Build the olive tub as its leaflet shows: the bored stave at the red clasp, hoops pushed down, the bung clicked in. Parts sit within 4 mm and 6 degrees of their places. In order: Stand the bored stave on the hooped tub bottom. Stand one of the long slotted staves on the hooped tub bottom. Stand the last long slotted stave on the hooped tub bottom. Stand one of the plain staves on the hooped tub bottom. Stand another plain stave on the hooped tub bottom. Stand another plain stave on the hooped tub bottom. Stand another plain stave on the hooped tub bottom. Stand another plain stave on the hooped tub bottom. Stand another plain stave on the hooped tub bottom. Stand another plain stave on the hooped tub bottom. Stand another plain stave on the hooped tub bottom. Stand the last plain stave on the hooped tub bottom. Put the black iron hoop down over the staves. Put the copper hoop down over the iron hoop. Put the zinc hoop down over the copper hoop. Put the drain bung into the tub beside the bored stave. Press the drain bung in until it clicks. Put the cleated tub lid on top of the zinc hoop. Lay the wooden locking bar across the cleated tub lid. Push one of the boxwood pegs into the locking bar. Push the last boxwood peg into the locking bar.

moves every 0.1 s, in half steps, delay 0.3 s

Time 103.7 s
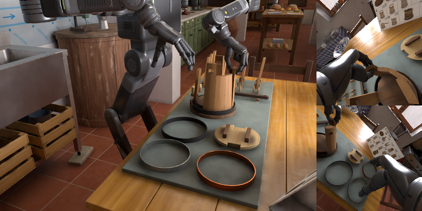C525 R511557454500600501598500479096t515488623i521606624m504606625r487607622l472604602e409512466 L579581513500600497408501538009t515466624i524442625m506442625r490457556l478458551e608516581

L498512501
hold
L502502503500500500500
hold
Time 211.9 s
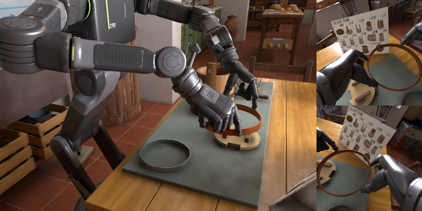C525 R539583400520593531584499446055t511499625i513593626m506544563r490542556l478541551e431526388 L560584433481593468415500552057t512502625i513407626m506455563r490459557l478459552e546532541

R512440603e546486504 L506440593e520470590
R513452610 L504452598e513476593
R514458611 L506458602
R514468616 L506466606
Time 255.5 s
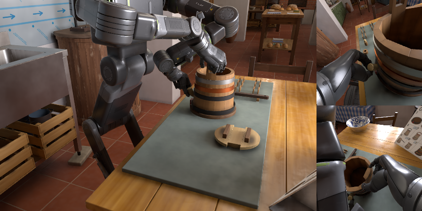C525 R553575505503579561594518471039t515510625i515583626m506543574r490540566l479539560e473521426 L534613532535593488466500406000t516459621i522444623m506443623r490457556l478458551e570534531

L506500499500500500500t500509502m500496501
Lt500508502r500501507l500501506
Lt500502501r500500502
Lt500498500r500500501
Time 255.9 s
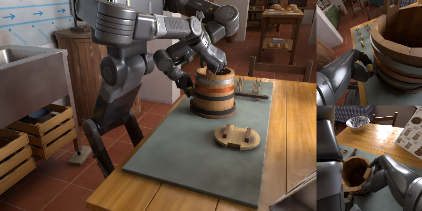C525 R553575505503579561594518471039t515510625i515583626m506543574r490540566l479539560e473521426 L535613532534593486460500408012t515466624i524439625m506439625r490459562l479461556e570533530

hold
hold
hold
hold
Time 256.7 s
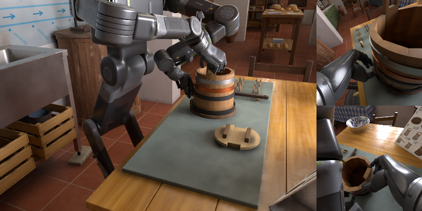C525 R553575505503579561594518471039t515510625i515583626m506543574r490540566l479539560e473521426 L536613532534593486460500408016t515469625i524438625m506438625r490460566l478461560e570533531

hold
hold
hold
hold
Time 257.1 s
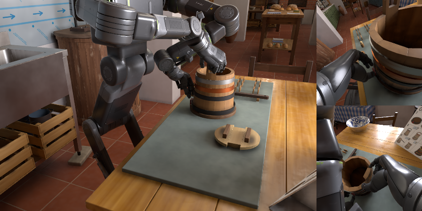C525 R553575505503579561594518471039t515510625i515583626m506543574r490540566l479539560e473521426 L535613532534593486460500408016t515469625i524438625m506438625r490460566l479461560e570533531

L488488507t500501499i500498500m500498500
L476476514t500507499i500492500m500492500
L472464516500498500500t500513500i500487500m500487500
L480458513497492499500
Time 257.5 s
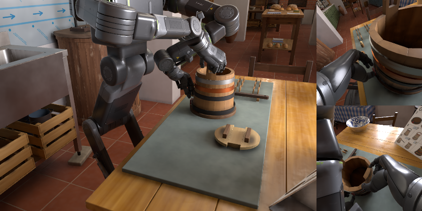C525 R553575505503579561594518471039t515510625i515583626m506543574r490540566l479539560e473521426 L535613532534593486460500408016t515469625i524438625m506438625r490460566l479461560e570533531

L489462517496480500500
L495474524494470501500
L498486526493464499500
L503494526493462499500
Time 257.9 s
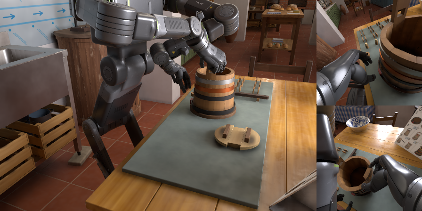C525 R553575505503579561594518471039t515510625i515583626m506543574r490540566l479539560e473521426 L531606535534593486463499407040t515480625i524426625m506426625r490460566l479461560e569532529

L505500525493462499500
L505504525491462500500
L505506525491462500500
L507506526491462500500
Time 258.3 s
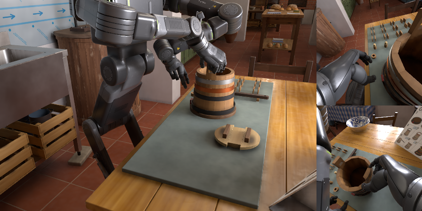C525 R553575505503579561594518471039t515510625i515583626m506543574r490540566l479539560e473521426 L531603540537592491489494401042t515482625i524425625m506425625r490460566l479461560e574532535

L509508525491462500500
L509510525491462500500
L508510523491462500500
L507510526493462499500
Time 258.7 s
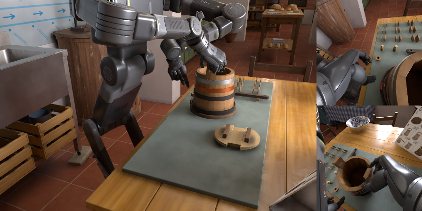C525 R553575505503579561594518471039t515510625i515583626m506543574r490540566l479539560e473521426 L532605545539592495516488402042t515482625i524425625m506425625r490460566l479461560e580532544

L507510526493464499500
L507510526491462500500
L509510525491462500500
L509510525491462500500
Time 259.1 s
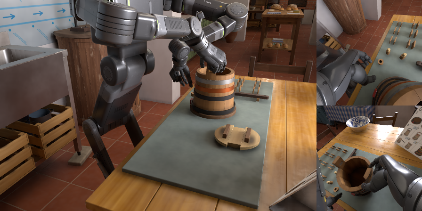C525 R553575505503579561594518471039t515510625i515583626m506543574r490540566l479539560e473521426 L535607550540592501542483411042t515482625i524425625m506425625r490460566l479461560e585533556

L509512525491462500500
L508512527490462499500
L508510527492462498500
L507510526493462499500
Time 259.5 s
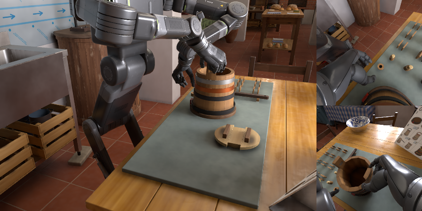C525 R553575505503579561594518471039t515510625i515583626m506543574r490540566l479539560e473521426 L537610556539592506565477427042t515482625i524425625m506425625r490460566l479461560e588532571

L507510526491462500500
L508510527490462499500
L508510527490462499500
L506510527492464498500
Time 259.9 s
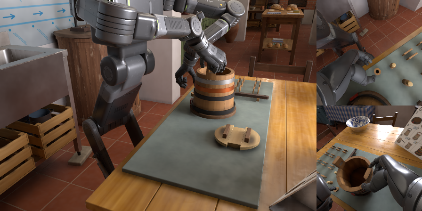C525 R553575505503579561594518471039t515510625i515583626m506543574r490540566l479539560e473521426 L539612561537592511582473449042t515482625i524425625m506425625r490460566l479461560e589532586

L506508527492464498500
L506508527490462499500
L506508527490462499500
L506506527492462498500
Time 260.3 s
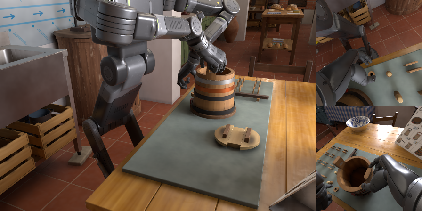C525 R553575505503579561594518471039t515510625i515583626m506543574r490540566l479539560e473521426 L541615567535593515592470474042t515482625i524425625m506425625r490460566l479461560e587530602

L506506527492462498500
L505506525492462498500
L503506526492464498500
L502504524492466498500
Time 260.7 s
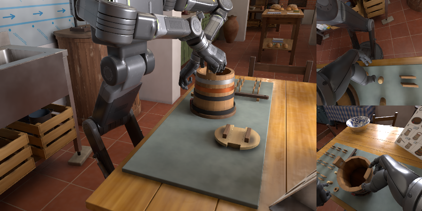C525 R553575505503579561594518471039t515510625i515583626m506543574r490540566l479539560e473521426 L542617572532593518595468499042t515482625i524425625m506425625r490460566l479461560e582526618

L502500515495478498500
hold
hold
hold
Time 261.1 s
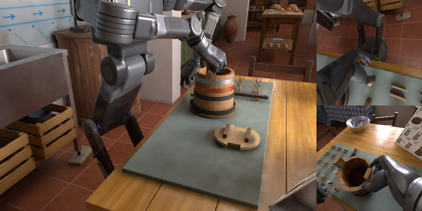C525 R553575505503579561594518471039t515510625i515583626m506543574r490540566l479539560e473521426 L543618578528594520590467528042t515482625i524425625m506425625r490460566l479461560e576522630

hold
hold
L497498499
hold
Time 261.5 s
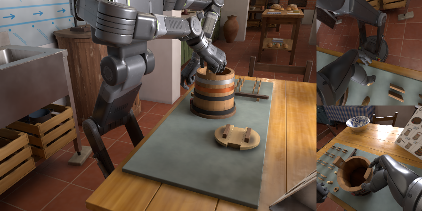C525 R553575505503579561594518471039t515510625i515583626m506543574r490540566l479539560e473521426 L543618578528594520590467530042t515482625i524425625m506425625r490460566l479461560e574522632

hold
L499500510496484497500
L500502521494470497500
L499502528492462498500
L498500526492462498500
L498500526493462495500
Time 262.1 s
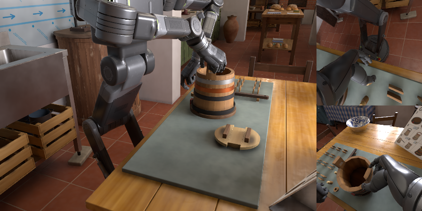C525 R553575505503579561594518471039t515510625i515583626m506543574r490540566l479539560e473521426 L543618579527594520588467533042t515482625i524425625m506425625r490460566l479461560e573521633

L497500524493462495500
L497500523493462495500
L497498523494462497500
L495498524494460497500
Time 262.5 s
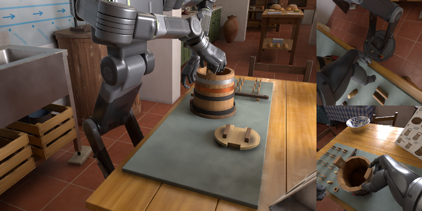C525 R553575505503579561594518471039t515510625i515583626m506543574r490540566l479539560e473521426 L543619585524595522575468557042t515482625i524425625m506425625r490460566l479461560e565516642

L497498523494460497500
L496498521494462497500e473476517
L496498518495462498500e481478511
L495500519496462500500e481482511
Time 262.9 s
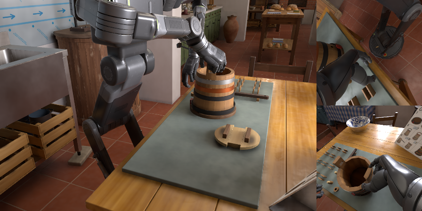C525 R553575505503579561594518471039t515510625i515583626m506543574r490540566l479539560e473521426 L542619591519595524552469580042t515482625i524425625m506425625r490460566l479461560e558510648

L496500518496462500500e472488516
L495498519495462498500e462492519
L492498518496462497500
L488498520495460498500
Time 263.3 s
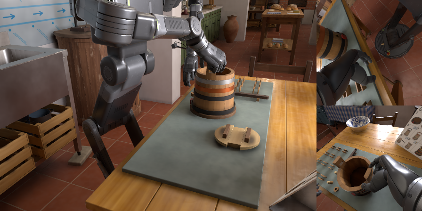C525 R553575505503579561594518471039t515510625i515583626m506543574r490540566l479539560e473521426 L542619594514596525531472591042t515482625i524425625m506425625r490460566l479461560e553506651

L487496518495462498500
L486496517495466498500e439498522
L487496514495470498500e476490506
L490496515496474500500e509480495
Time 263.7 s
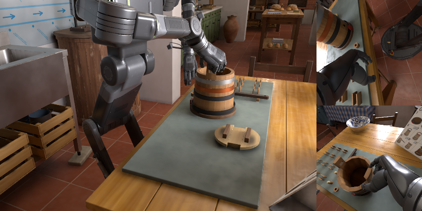C525 R553575505503579561594518471039t515510625i515583626m506543574r490540566l479539560e473521426 L539619599507597524501476597042t515482625i524425625m506425625r490460566l479461560e543505657

L490496515496474500500e520480491
L490496515495474498500e527484487
L485494515495472498500e532486484
L483492519492468498500e544486480
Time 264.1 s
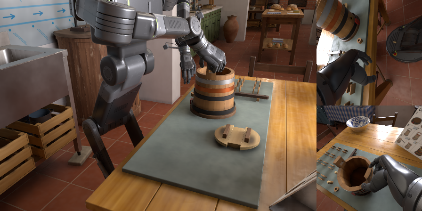C525 R553574505504579561594518471039t515510625i515583626m506543574r490540566l479539560e473521426 L537619603503598522481479596042t515482625i524425625m506425625r490460566l479461560e536502659

L479490521491464496500e553496475
L478488522489462497500e560506471
L478488522490462499500e557518471
L476488523490460499500e555530472
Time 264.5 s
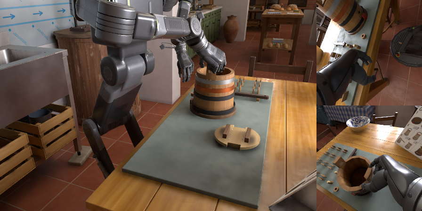C525 R553575505503579561594518471039t515510625i515583626m506543574r490540566l479539560e473521426 L534618607500599517460484591042t515482625i524425625m506425625r490460566l479461560e542499656

L477488524491460496500e549544473
L475488525491462496500e543554474
L475488525492464498500e533556477
L477488524494464497500e526560481
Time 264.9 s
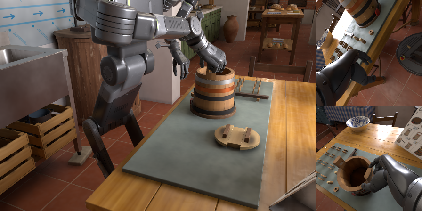C525 R553575505503579561594518471039t515510625i515583626m506543574r490540566l479539560e473521426 L529616611498599510440491579042t515482625i524425625m506425625r490460566l479461560e554502651

L479488523494466497500
L482490517494472497500
L488492511496482497500
L493496504499492498500
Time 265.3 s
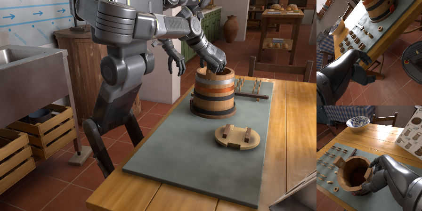C525 R553575505503579561594518471039t515510625i515583626m506543574r490540566l479539560e473521426 L524613617499600502419498558042t515482625i524425625m506425625r490460566l479461560e561513646

hold
hold
hold
hold
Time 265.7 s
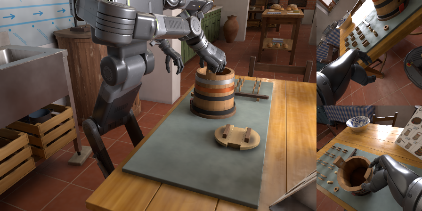C525 R553575505503579561594518471039t515510625i515583626m506543574r490540566l479539560e473521426 L522612619500600499413501549042t515482625i524425625m506425625r490460566l479461560e563521644

R499482498
R499462498
R498446492
R494438485
R481434465
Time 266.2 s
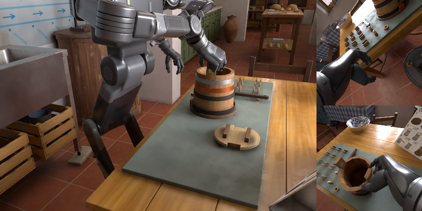C525 R553572505504579561594518471039t515510625i515583626m506543574r490540566l479539560e473520426 L522612619500600500413500549042t515482625i524425625m506425625r490460566l479461560e563522644

R466436443
R454450425
R447464417
R442478416e401486478
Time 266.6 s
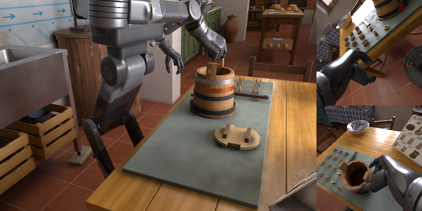C525 R551562502504579561594518471039t515510625i515583626m506543574r490540566l479539560e470513424 L522612619500600500413500549042t515482625i524425625m506425625r490460566l479461560e563522644

R441484414e396492482
R439492415e398500490
R440494412
R438500413 L501500497
